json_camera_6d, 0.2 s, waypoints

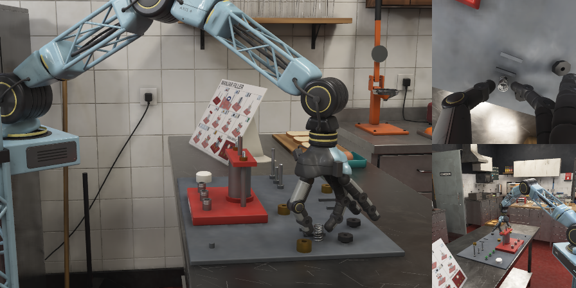R 227 174 1228, 0 98 19, 92 -7 39, 31, tips 0 -30 175, 30 120 161, 0 24 177, -30 124 158. Base. Camera 465, 0 -98 -20
{"arm": {"position": [0.227, 0.174, 1.228], "rotation": [-0.396, -0.179, 0.901, 0.918, -0.075, 0.389], "gripper": 0.031, "thumb": [0.000, -0.030, 0.175], "index": [0.030, 0.120, 0.161], "middle": [0.000, 0.024, 0.177], "ring": [-0.030, 0.124, 0.158]}, "base": [0.000, 0.000, 0.000]}

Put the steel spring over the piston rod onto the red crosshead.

{"arm": {"position": [0.227, 0.177, 1.228], "rotation": [-0.396, -0.177, 0.901, 0.918, -0.077, 0.389], "gripper": 0.038, "thumb": [0.000, -0.032, 0.176], "index": [0.030, 0.123, 0.158], "middle": [0.000, 0.029, 0.178], "ring": [-0.030, 0.124, 0.157]}, "base": [0.000, 0.000, 0.000]}
